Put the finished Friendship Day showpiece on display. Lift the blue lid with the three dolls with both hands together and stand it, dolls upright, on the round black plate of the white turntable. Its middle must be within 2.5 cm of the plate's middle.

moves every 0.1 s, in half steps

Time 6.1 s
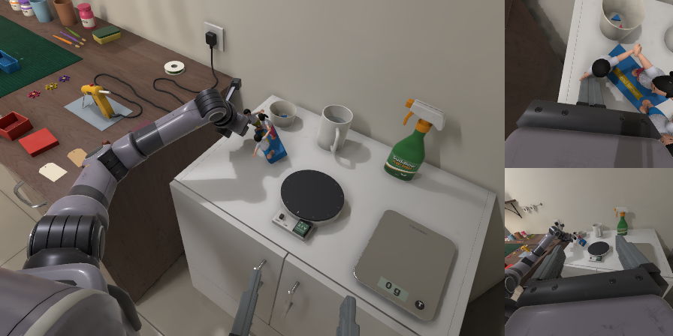C547 R518590289524509597597505476094e525639193 L498663437535579551582500443000e417647384

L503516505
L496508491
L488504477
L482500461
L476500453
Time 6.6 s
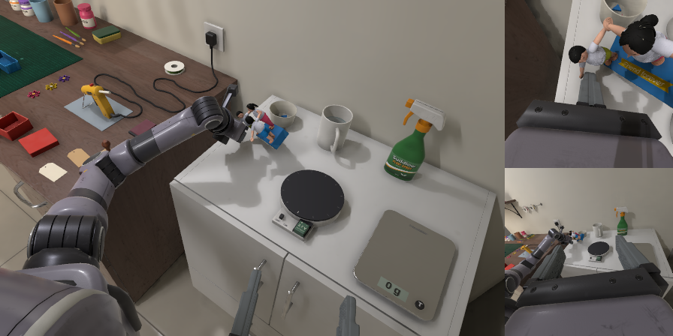C547 R518590289523509597597505476094e525639193 L495664431535579551582500443000e415651382

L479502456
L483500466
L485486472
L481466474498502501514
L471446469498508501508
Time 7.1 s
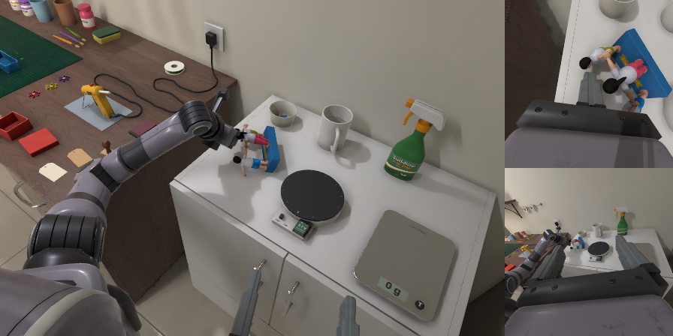C547 R518590289523509597597505476094e525639193 L490660423535579550582500442000e412655379

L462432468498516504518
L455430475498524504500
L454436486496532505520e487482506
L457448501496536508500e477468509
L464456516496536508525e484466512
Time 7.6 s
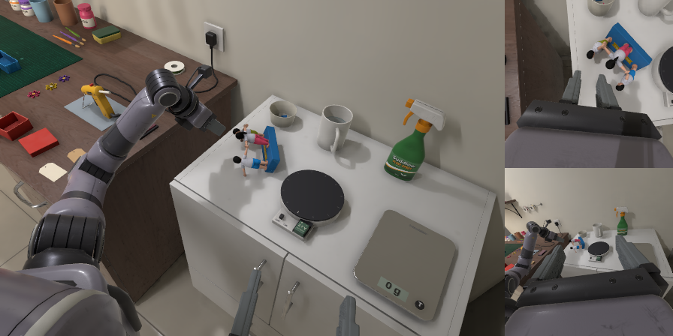C547 R518590289523509597597505476094e525639193 L479643419544582538564502423043e409651380

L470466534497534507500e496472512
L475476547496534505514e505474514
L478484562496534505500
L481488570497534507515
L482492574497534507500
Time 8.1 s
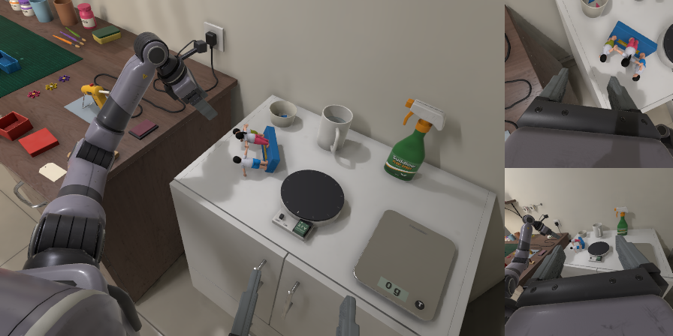C547 R518590289523509597597505476094e525639193 L472638434549585520537501407073e410642384

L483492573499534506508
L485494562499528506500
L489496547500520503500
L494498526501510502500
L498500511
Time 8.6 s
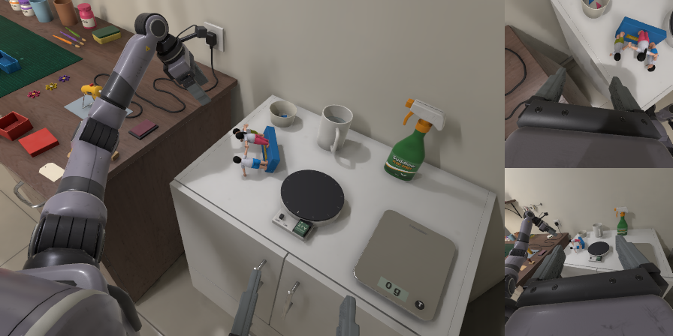C547 R518590289523509597597505476094e525639193 L469637446550586509518500402081e415630389

L500500503501500502500
hold
hold
L516502484500502500497
L534504468500502500489
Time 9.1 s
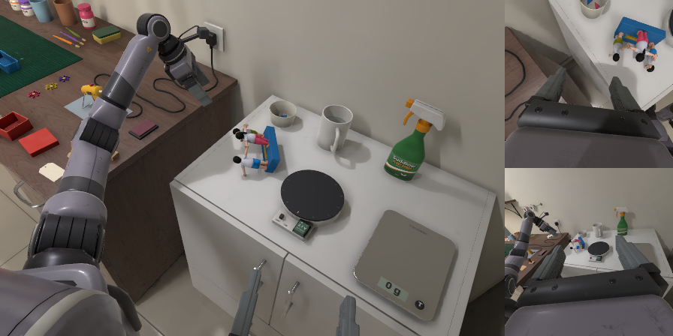C547 R518590289523509597597505476094e525639193 L472637444549587509517500401081e415630389

L551504451500504503500
L563506440500506503482
L568506434500506503500
L570506433498506501494
L570504433498508501500
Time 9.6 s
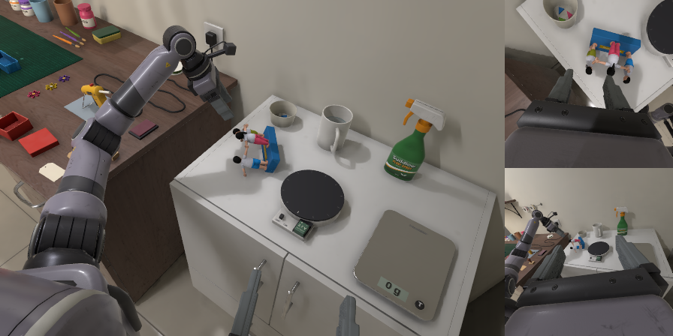C547 R518590289524509597597505476094e525639193 L488639428547588506512500401057e415631389

L571508435498508501495
L567520442
L562532456500504500500
L547538474
L529534492
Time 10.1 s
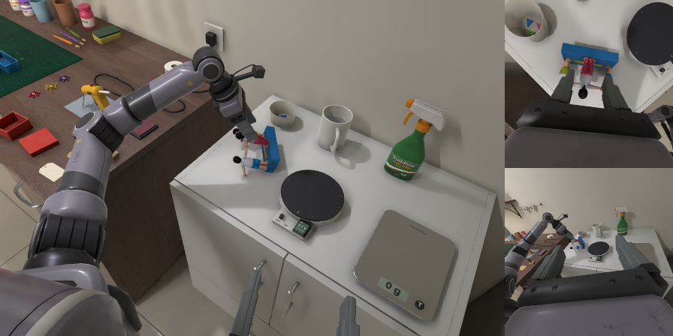C547 R518590289524509597597505476094e525639193 L503645417547588505509501400052e418627390

L513520501499500498500
hold
L501500502
hold
L500502500
L504508502
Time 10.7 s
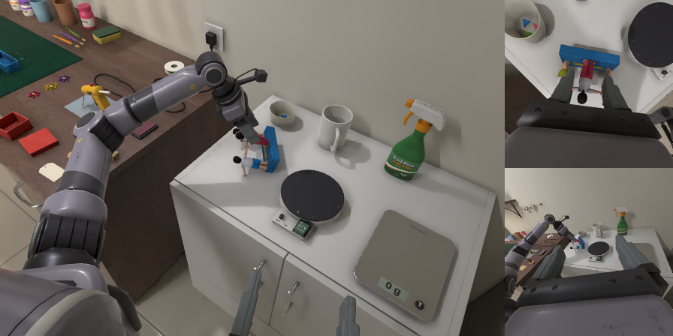C547 R518590289523509597597505476094e525639193 L505647417547588504509500400052e418626390

L509516506
L515526507
L519532506
L518534504499500498500
L517530503
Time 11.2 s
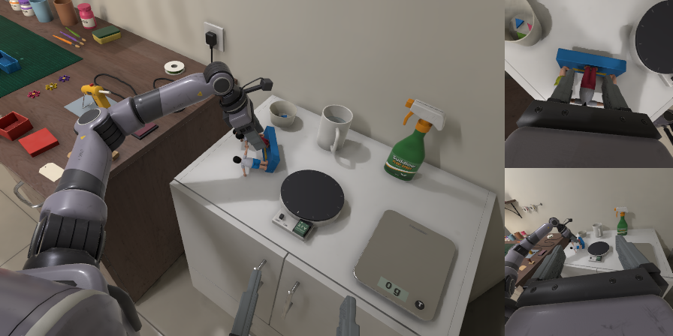C547 R518590289524509597597505476094e525639193 L509655419547588504509500400052e419625390

L513524501
L510516500
L506508501
hold
hold
L498500501500500500492
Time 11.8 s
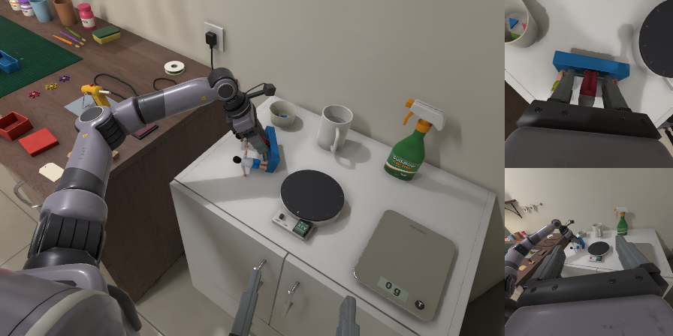C547 R518590289523509597597505476094e525639193 L511658419548588504509500400052e419624390

hold
hold
hold
L500500500500500500492
hold
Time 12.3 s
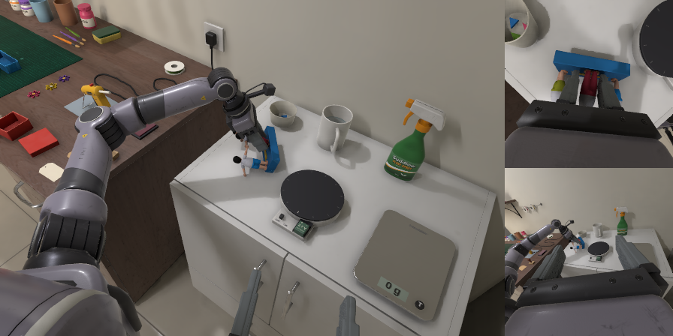C547 R518590289523509597597505476094e525639193 L510658419548588504509500400036e419624390

L500500500500500500492
hold
L500500500500500500492
hold
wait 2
L497500495500500507500
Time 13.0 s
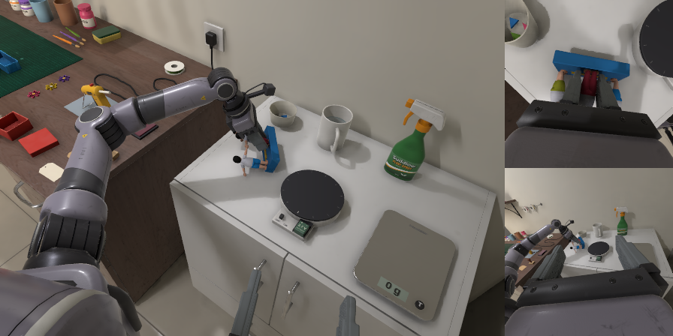C547 R518590289523509597597505476094e525639193 L510658419548588504509500400030e419624390

L493500490499500513500
L484498482498500521500
L477498477497498527500
L470498472498498528500
L467498467498498528500
